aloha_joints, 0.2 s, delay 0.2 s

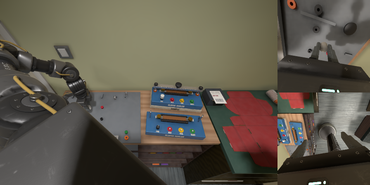R joints 153 42 -119 129 -75 45 -152, 370 -290 1365, 0 0 -100, -61 -79 0, 110. L joints 61 92 -103 108 -49 -11 56, 249 592 935, 0 0 -100, 72 69 0, 24. Torso joints 902. Head 40 49. Camera 110 50 1595, 51 42 -75, 64 -77 0
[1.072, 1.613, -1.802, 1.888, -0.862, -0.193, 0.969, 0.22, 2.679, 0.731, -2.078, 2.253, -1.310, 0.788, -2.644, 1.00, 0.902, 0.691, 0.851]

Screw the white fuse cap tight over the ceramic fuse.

[1.188, 1.441, -1.816, 2.079, -1.033, -0.334, 1.307, 0.17, 2.678, 0.732, -2.079, 2.251, -1.311, 0.788, -2.647, 1.00, 0.902, 0.690, 0.851]
